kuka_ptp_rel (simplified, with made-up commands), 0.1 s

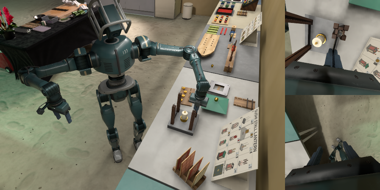R joints 116 75 -103 107 -80 100 -104, 401 -388 325, -1 0 -100, -70 -71 0, 66. L joints 88 60 -100 79 94 -80 152, 497 404 163, -5 -4 -100, 72 69 -6, 4. Torso joints 486. Base. Camera 1203 -207 1086, -71 24 -66, 36 93 -4

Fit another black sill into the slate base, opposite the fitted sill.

R: PTP_REL {A1 -0.13, A2 0.05, A3 -0.06, A4 0.08, A5 -0.09, A6 -0.17, A7 0.01}
L: PTP_REL {A1 -2.15, A2 -0.93, A3 -0.66, A4 -1.31, A5 -0.13, A6 2.60, A7 -0.47}
L: GRIP(0.0)
SET_torso({t1 1.3})
